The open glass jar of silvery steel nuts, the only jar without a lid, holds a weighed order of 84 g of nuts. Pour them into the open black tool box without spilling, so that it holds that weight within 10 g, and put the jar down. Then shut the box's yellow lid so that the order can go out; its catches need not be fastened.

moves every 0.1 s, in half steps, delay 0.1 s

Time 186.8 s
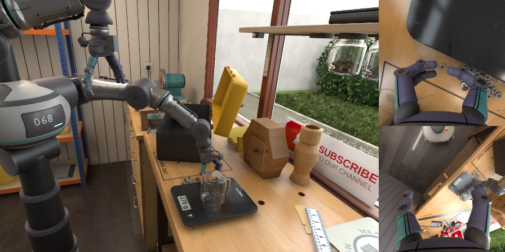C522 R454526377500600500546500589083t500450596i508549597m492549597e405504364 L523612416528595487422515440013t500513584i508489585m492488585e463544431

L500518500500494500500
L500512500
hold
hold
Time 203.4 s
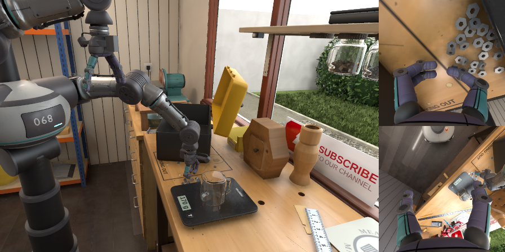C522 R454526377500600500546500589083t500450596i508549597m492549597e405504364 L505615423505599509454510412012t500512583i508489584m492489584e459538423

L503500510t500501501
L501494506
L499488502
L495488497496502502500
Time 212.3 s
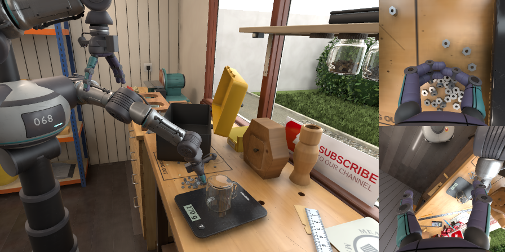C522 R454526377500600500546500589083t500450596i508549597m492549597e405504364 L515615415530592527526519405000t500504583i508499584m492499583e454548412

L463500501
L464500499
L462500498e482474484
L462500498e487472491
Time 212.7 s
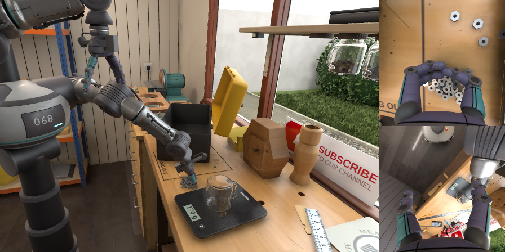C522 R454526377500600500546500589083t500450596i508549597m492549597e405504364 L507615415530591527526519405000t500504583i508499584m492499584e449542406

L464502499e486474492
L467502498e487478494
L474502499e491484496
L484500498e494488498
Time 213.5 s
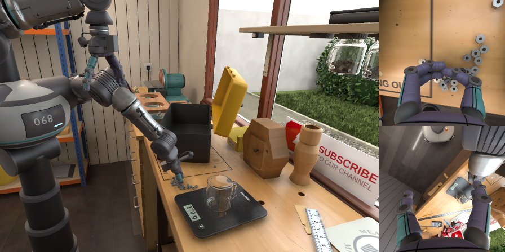C522 R454526377500600500546500589083t500450596i508549597m492549597e405504364 L497613414530592526526519405000t500504583i508499584m492499584e446533405

L520446489473512520500t500508500i500490500m500490500
L517450490476512520500t500507500
L510462493482508514500t500505500
L508476496489506509500
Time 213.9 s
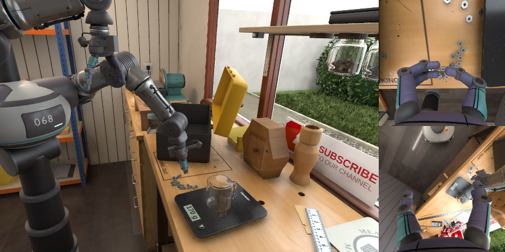C522 R454526377500600500546500589083t500450596i508549597m492549597e405504364 L500602412518598508516505401008t500510584i508491585m492491584e452523418

L504488498
L500496500497500500500
hold
L500500500500500500500
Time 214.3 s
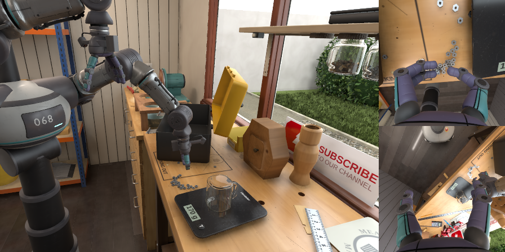C522 R454526377500600500546500589083t500450596i508549597m492549597e405504364 L501599411514599502513500401013t500513584i508489585m492488584e454522422

hold
hold
L493512510499488504500
L488526524497472508500
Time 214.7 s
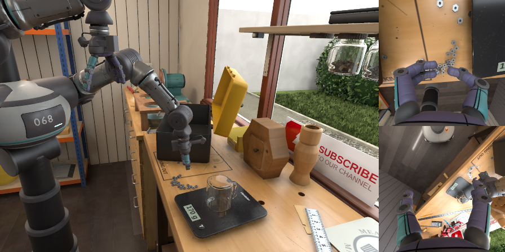C522 R454526377500600500546500589083t500450596i508549597m492549597e405504364 L501599411514599502513500401013t500513584i508489585m492488584e454522422

L483542537496456512500
L481550548494444515500
L483544542495450514500
L486532530496466509500
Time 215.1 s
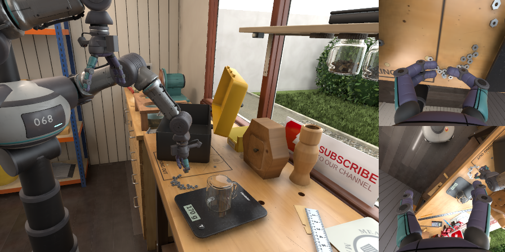C522 R454526377500600500546500589083t500450596i508549597m492549597e405504364 L498608418505600501543499410013t500513584i508489585m492488584e457526424

L492516514497482505500
hold
hold
hold
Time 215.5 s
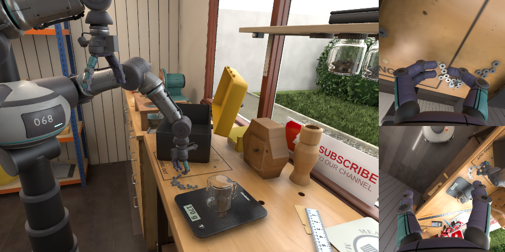C522 R454526377500600500546500589083t500450596i508549597m492549597e405504364 L496612422500600500557500418013t500513584i508489585m492488584e459528427

hold
L498510499500506500500
L498518496500512500500
L500518497
L500512500
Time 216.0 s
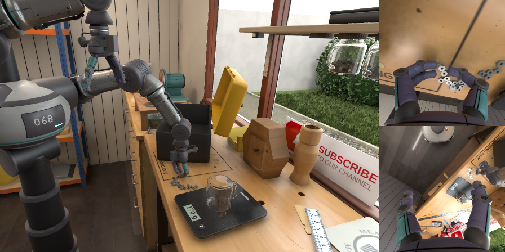C522 R454526377500600500546500589083t500450596i508549597m492549597e405504364 L496614422500600500553500415013t500513584i508489585m492488584e459530427

hold
hold
Lt500498500i500501500m500501500
Lt500494500i500505500m500505500
hold
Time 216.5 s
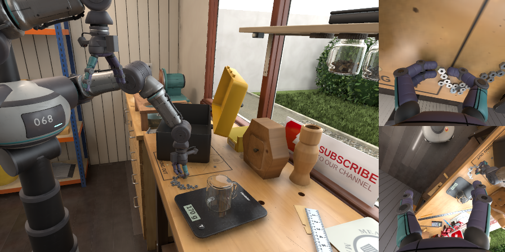C522 R454526377500600500546500589083t500450596i508549597m492549597e405504364 L496616422500600500553500415012t500512584i508489584m492489584e459531427

Lt500499500i500500501m500500501
Lt500499499i500501499m500501499
Lm500501499
hold
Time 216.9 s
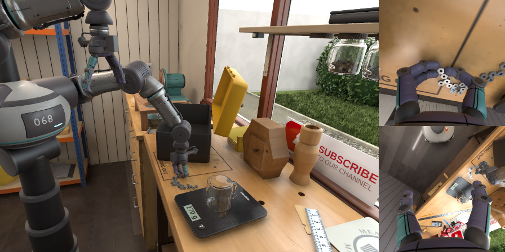C522 R454526377500600500546500589083t500450596i508549597m492549597e405504364 L496616422500600500553500415006t500509583i508492584m492491584e459531427

Li500501500
Lt500500501i500500501m500501501
L498498499m500501500
L498494499t500499500
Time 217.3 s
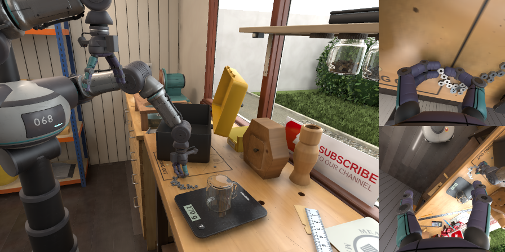C522 R454526377500600500546500589083t500450596i508549597m492549597e405504364 L496616422500600500553500415005t500508584i508493584m492492584e459531427

L500492500t500498499i500501499m500501499
L500482503i500501499
L500448514t500501500i500500501m500500501
L500414527t500499499i500501500m500501500
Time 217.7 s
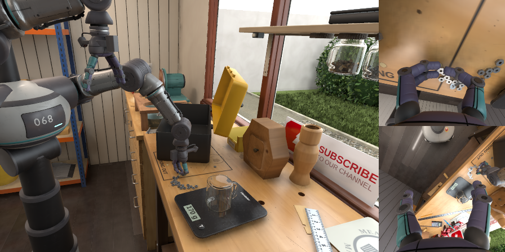C522 R454526377500600500546500589083t500450596i508549597m492549597e405504364 L496612422500600500553500415004t500508584i508493584m492492584e459529427

L501398533
L502398536m500502499
L504406547
L505420562t500499500
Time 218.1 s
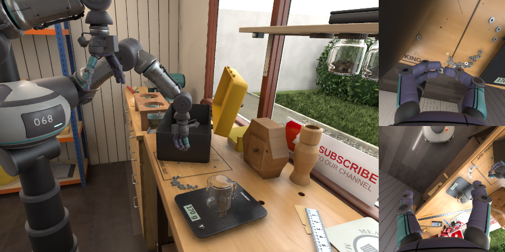C522 R454526377500600500546500589083t500450596i508549597m492549597e405504364 L497591430500600499553499415004t500507583i508494584m492492585e453515431

L504446581
L505476597
L506508595
L505532582t500500501m500501499
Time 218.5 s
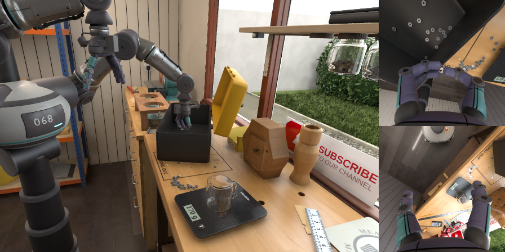C522 R454526377500600500546500589083t500450596i508549597m492549597e405504364 L498581448500600499553500415003t500507583i508494584m492492585e451508442

L502530548t500499499i500501500m500502499
L501514516
Lt500499500i500500501m500502500
hold
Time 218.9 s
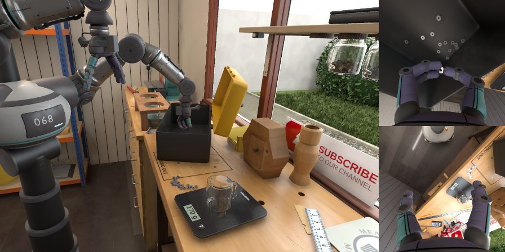C522 R454526377500600500546500589083t500450596i508549597m492549597e405504364 L498586457500600500553500415003t500507583i508494584m492492585e454511449

hold
L499500502m500502500
hold
Lm500503500
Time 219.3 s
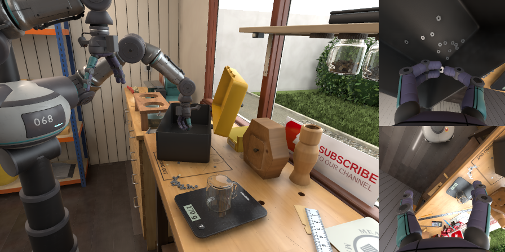C522 R454526377500600500546500589083t500450596i508549597m492549597e405504364 L498586457500600500553500415003t500508584i508494585m492493585e454511449

Lm500503499
hold
Lm500502498
Li500499500
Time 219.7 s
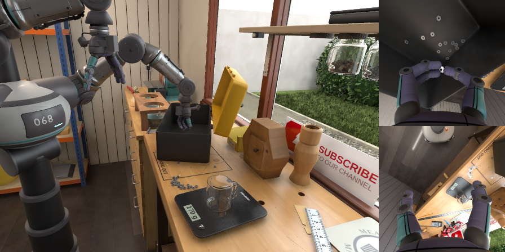C522 R454526377500600500546500589083t500450596i508549597m492549597e405504364 L498586457500600500553500415003t500508585i508494585m492493586e454511449

L500498500t500503499i500496500m500498498
L500494500t500505499i500494500m500495499
L499482494t500505500m500494500
L498468486i500497500m500496501
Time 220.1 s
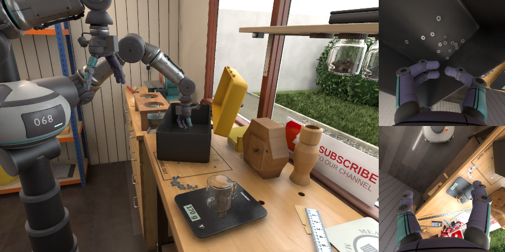C522 R454526377500600500546500589083t500450596i508549597m492549597e405504364 L498585457500600500553500415009t500511584i508490585m492491584e453511449

L494468457500498500500
L491478420500496500500
L489488399500496500500
L488496393500496500500
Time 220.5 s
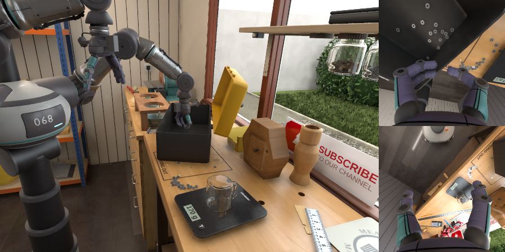C522 R454526377500600500546500589083t500450596i508549597m492549597e405504364 L497580445500600500554500416013t500513584i508488585m492489585e450508442

L488512396500496500500
L489528401
L492556428500498500500
L497586463
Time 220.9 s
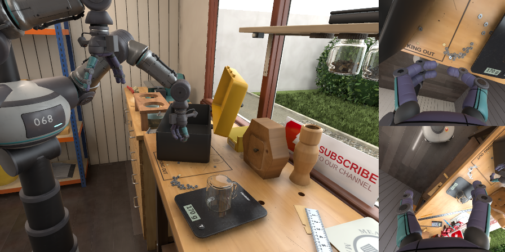C522 R454526377500600500546500589083t500450596i508549597m492549597e405504364 L495584423500600500556500417013t500513584i508488585m492489585e448509428

L499600487
L500602497
L500586500
L500562500
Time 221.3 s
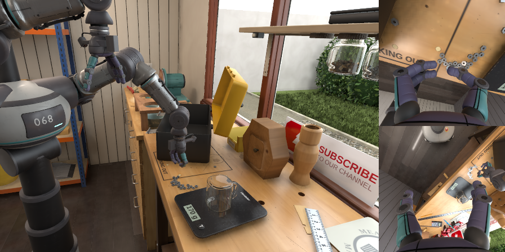C522 R454526377500600500546500589083t500450596i508549597m492549597e405504364 L494605420500600500556500417013t500513584i508488585m492489585e454522424

L499536502
hold
L500500500500498500500
hold
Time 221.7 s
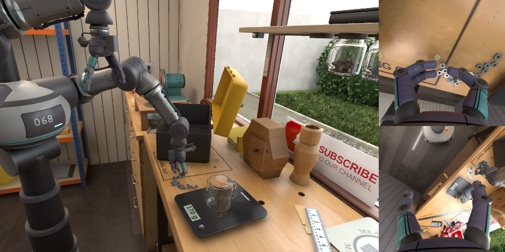C522 R454526377500600500546500589083t500450596i508549597m492549597e405504364 L494612420500600500557500418013t500513584i508488585m492489585e457528424

L500498500500502500500
L500500500500522500500
L500502497500550500500
L500502497500566500500
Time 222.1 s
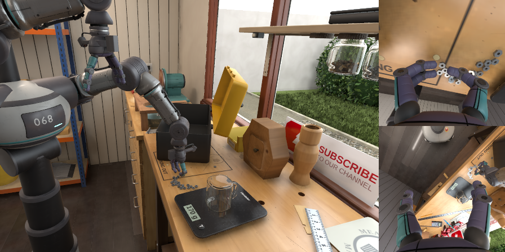C522 R454526377500600500546500589083t500450596i508549597m492549597e405504364 L494612420500600500547500412013t500513584i508488585m492489585e457528424

L500502497500568500500
L500506497500548500500
L500512500500520500500
L500514500
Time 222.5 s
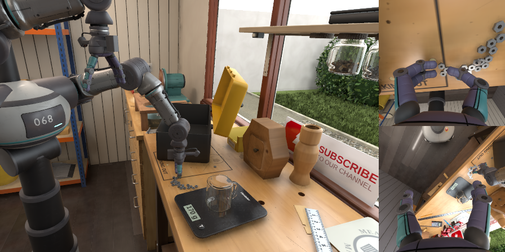C522 R454526377500600500546500589083t500450596i508549597m492549597e405504364 L494613419500600500508500400013t500513584i508488585m492489585e458528426

L500512500t500499500i500501500m500501500
L500508500500500500500t500495500i500504500m500504500
Lt500498499i500501499m500501499
Lt500498499i500502499m500501499
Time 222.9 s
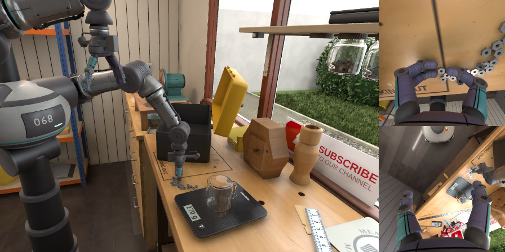C522 R454526377500600500546500589083t500450596i508549597m492549597e405504364 L495616419500600500507500400009t500510584i508490585m492490585e459530426

Lt500499499m500501499
Lm500501500
hold
hold
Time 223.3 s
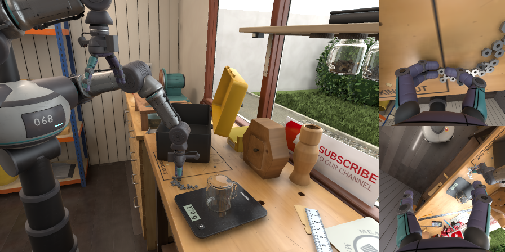C522 R454526377500600500546500589083t500450596i508549597m492549597e405504364 L495616419500600500507500400007t500509583i508491584m492491584e459530426

Lt500499500i500501500
L498498499
L498496499m500501500
L499492502
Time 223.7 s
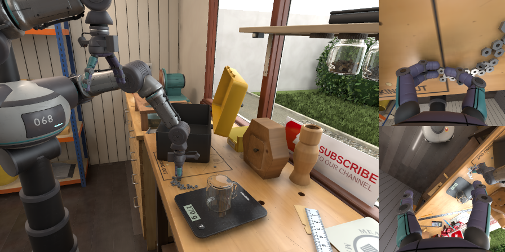C522 R454526377500600500546500589083t500450596i508549597m492549597e405504364 L495616419500600500507500400006t500509583i508491584m492491584e459530426

L499486502t500501501i500499501m500500501
L501460513t500500501i500500501m500501501
L502424528t500499500i500501500m500501500e486440530
L501402540t500498499
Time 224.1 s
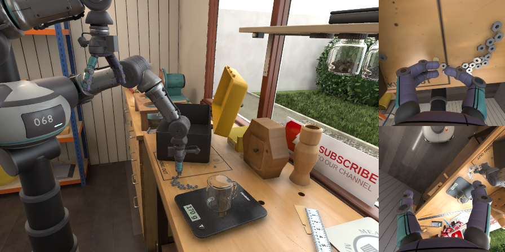C522 R454526377500600500546500589083t500450596i508549597m492549597e405504364 L495609421500600500507500400006t500509584i508491585m492492585e458527427

L501398543t500499500i500502500m500502500
L502406548t500499500i500501500m500502500
L501444533t500499500m500502500
L501482513t500501500m500501500
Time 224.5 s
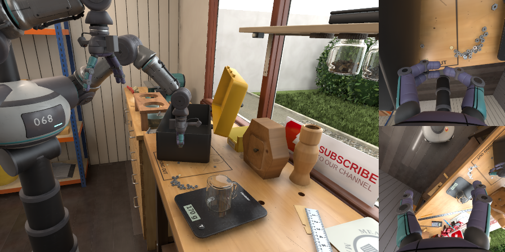C522 R454526377500600500546500589083t500450596i508549597m492549597e405504364 L495588431500600500507500400003t500507583i508493584m492493585e452512435

Lt500500501i500501500
hold
Lm500501500
L496506495t500497500i500503500m500504500
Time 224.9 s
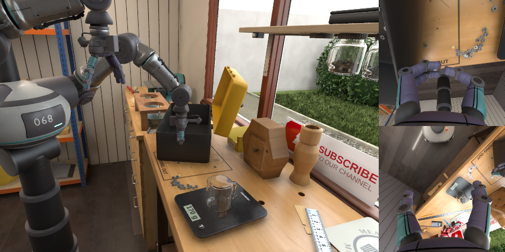C522 R454526377500600500546500589083t500450596i508549597m492549597e405504364 L495588431500600500507500400002t500507584i508494584m492494585e452511436

L492516487t500495500i500504501m500505500
L485530472500498500500i500505501m500504500
L479546461t500498498i500501499m500502499
L475554453500498500500t500498498i500502498m500502498
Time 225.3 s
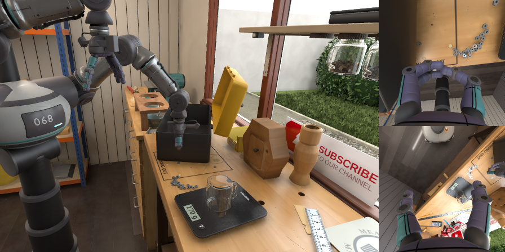C522 R454526377500600500546500589083t500450596i508549597m492549597e405504364 L494591428500600500508500400000t500504585i508497585m492498585e452512434

L474556450500496500500t500498498
L476556451m500502499
L475556453i500501500
L479546461498498499500
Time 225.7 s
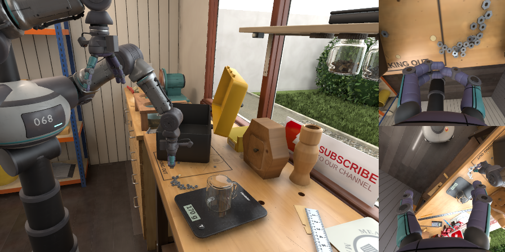C522 R454526377500600500546500589083t500450596i508549597m492549597e405504364 L488605416500600500510500400000t500503583i508497584m492498584e453518426

L485532472
L493524485
L498524496
L500522500
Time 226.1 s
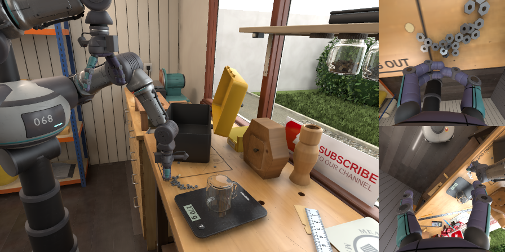C522 R454526377500600500546500589083t500450596i508549597m492549597e405504364 L485613411500600500510500401000t500503583i508497584m492498584e454524421

L500514500
L503508502
L508502503
L517500507
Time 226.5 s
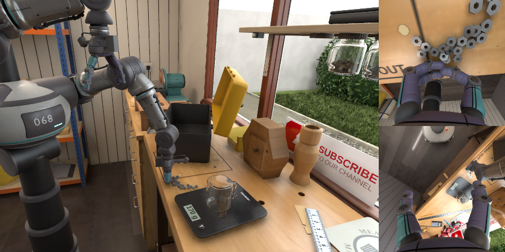C522 R454526377500600500546500589083t500450596i508549597m492549597e405504364 L486616411500600500511500401000t500503583i508498584m492499584e455527420

L526500509
L531500512
L532500513
L532500510
